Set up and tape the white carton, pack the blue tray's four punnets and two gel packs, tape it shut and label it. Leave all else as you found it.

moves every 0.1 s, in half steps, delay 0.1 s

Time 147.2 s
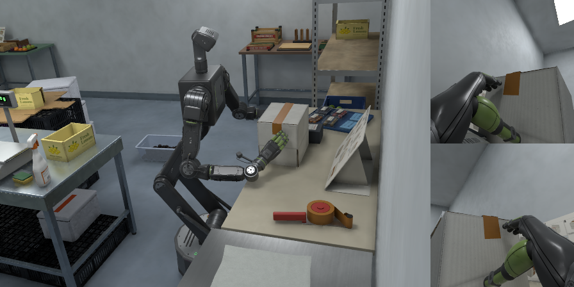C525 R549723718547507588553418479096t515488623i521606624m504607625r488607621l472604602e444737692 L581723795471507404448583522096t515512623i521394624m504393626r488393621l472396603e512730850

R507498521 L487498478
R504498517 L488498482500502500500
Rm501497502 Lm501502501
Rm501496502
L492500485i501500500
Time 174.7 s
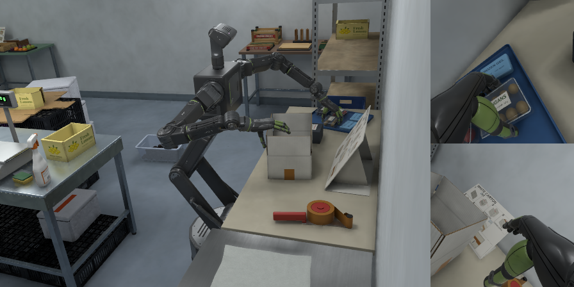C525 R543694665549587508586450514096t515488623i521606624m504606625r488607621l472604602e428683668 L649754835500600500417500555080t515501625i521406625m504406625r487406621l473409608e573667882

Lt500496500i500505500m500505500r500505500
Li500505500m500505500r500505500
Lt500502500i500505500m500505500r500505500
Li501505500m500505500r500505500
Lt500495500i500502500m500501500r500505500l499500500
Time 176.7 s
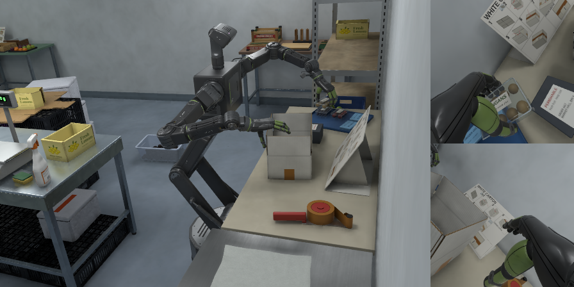C525 R543694666549587508586450514096t515488623i521606624m504606625r488607621l472604602e428683668 L629709802501600500437500578069t516497625i521413625m504413625r487414622l472410609e571650884

L420422367500534500500e532454433
L425424376500532500500e531456425
L428430382498530502500e526456421
L428436384498530502500
L426452382498532500500
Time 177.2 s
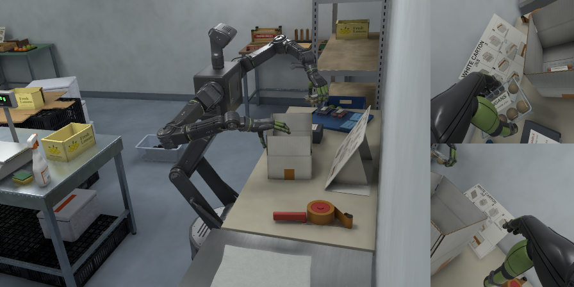C525 R543694665549587508586450514096t515488623i521606624m504606625r488607621l472604602e428683668 L608690767500600500464500593069t516497625i521413625m504413625r487414622l472410609e579638865

L424474380500532500500e521482396
L424492378500532500500e516488387
L425498376498532500500e510498382
L424504378498532500500e505510380
L422506378498532500500e495516374
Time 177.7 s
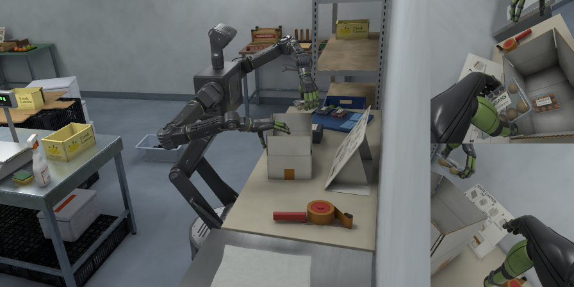C525 R543694665549587508586450514096t515488623i521606624m504606625r488607621l472604602e428683668 L588685732500600501494499600069t516497625i521413625m504413625r487414622l472410609e584633835

L423512376498532500500e484524369
L421520373498534500500e472538364
L439518404498526500500e473538394
L471508456498512500500e484518450
L497498496
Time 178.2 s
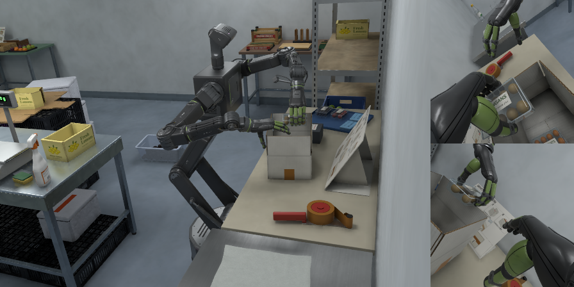C525 R543695665549587508586450514096t515488623i521606624m504606625r488607621l472604602e427683668 L569690701500600501521499598069t516497625i521413625m504413625r487414622l472410609e580640801

hold
hold
hold
hold
Le490478497
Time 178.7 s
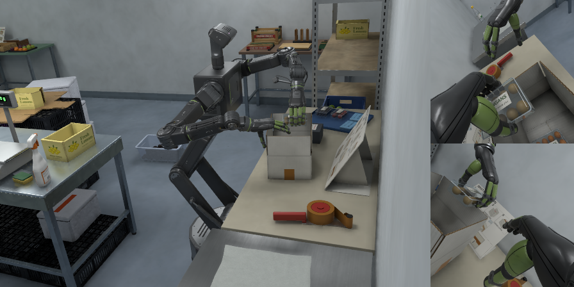C525 R543694665549587508586450514096t515488623i521606624m504606625r488607621l472604602e428683668 L570690702500600500521500598069t516497625i521413625m504413625r487414622l472410609e579641800

Le482460496
Le479454493
Le475454491
Lt498481500m501505500e473458489
Le473462489
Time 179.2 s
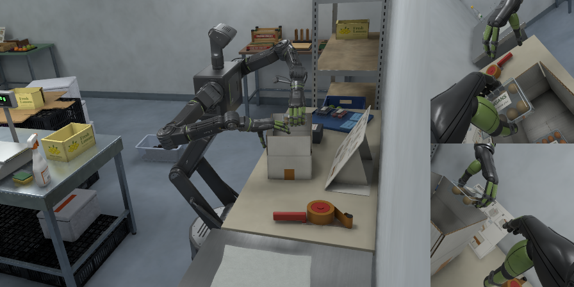C525 R543694665549587508586450514096t515488623i521606624m504606625r488607621l472604602e427683668 L570690702500600500521500598069t516497625i521413625m504413625r487414622l472410609e575631800

Le473466487
Le481478490
L500498504
hold
hold
